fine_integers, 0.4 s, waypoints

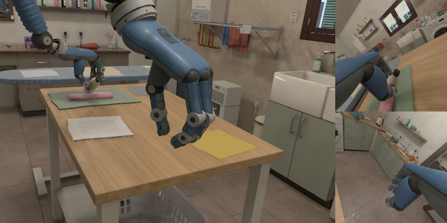R 729 -352 223, 0 0 -100, 54 -84 0, 29, tips 27 47 198, 37 102 200, 7 102 200, -22 102 194. L 809 552 106, 33 16 -93, -87 -31 -37, 37, tips 27 -42 198, 37 -105 200, 7 -104 200, -22 -99 194. Camera 423 -839 448, 48 82 -31, 87 -48 7
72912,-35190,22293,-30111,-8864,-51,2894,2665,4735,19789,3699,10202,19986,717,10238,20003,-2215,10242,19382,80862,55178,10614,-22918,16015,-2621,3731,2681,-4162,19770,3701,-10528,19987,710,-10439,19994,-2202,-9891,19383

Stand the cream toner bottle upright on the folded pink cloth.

72898,-35147,22319,-30126,-8861,-45,2895,2595,4766,19871,3701,10154,20001,709,10215,19947,-2212,10227,19379,80965,58840,11789,-25733,11417,-7656,2261,2750,-5760,19400,3668,-9598,19772,739,-9775,19776,-2204,-9883,19386
